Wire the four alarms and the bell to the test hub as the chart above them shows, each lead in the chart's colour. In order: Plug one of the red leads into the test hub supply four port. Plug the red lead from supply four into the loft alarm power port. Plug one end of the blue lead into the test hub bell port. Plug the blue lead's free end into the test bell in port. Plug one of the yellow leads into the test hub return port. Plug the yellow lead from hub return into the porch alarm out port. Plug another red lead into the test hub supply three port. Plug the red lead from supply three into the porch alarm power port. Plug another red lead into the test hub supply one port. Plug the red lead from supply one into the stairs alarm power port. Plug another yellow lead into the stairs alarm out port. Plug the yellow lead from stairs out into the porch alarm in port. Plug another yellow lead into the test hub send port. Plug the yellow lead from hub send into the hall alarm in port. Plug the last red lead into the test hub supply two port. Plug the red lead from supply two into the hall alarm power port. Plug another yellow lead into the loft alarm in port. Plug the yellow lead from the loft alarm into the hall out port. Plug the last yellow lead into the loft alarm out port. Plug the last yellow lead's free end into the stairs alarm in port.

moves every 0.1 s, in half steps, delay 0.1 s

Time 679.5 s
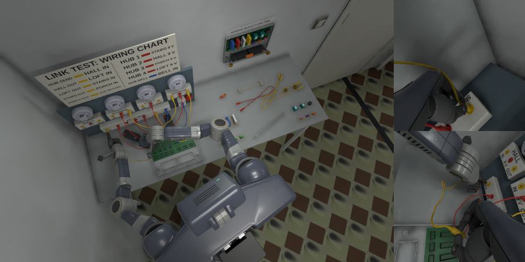C570 R427830345517598497403518516000t518535606i519555608m507545563r490543556l478542551e521785355 L356850370454504589521403515000t515463625i517447626m506455566r490458559l479459553e410798261

Lt501492498
L504498498t501492498i501507498m500500501r500501501l500501501
Lm500501502
hold
Rt500510496 Li500507498r500500501l501500501
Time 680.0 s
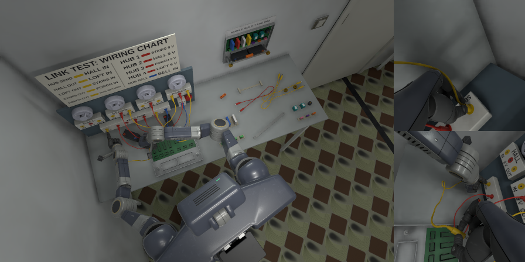C570 R427830344517598497403518516000t518535606i519555608m507545563r490543556l478542551e521785355 L356850370454504589521403515000t515464625i517448626m506456567r490459559l478460554e410798261

hold
hold
hold
hold
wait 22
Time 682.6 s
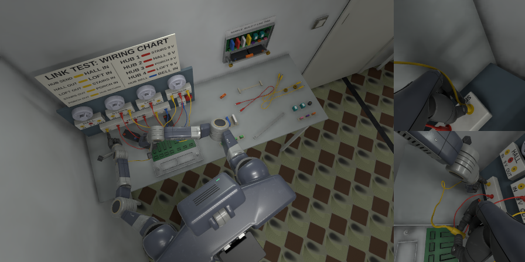C570 R427830344517598497403518516000t518535606i519555608m507545563r490543556l478542551e521785355 L356850370454504589521403515000t514464625i516447626m506457568r490459560l479460554e410798261

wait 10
Li501507498m500500501
Lt501497499i500501500m500500502r500500502l500500502
Lt501505499i499489501m500500505r500502503
Lt501510499i499485500m500500506r500502504
Lt500511499i498484499r500501503l500500502
Li499490498r500500502
Lt500503500i500495498r500500502l500500502
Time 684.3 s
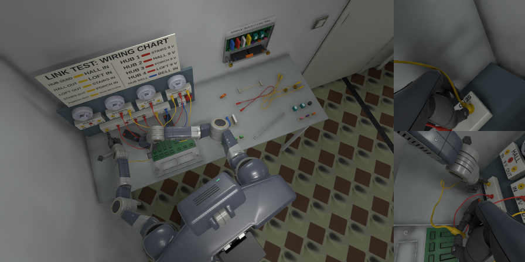C570 R427830345517598497403518516000t518535606i519555608m507545563r490543556l478542551e521785355 L357850370454504589521403515014t515473624i515433626m506457574r490460564l478460557e410798261

Li500498499r500500501
L504498495l500501501
L507498490
L513498482
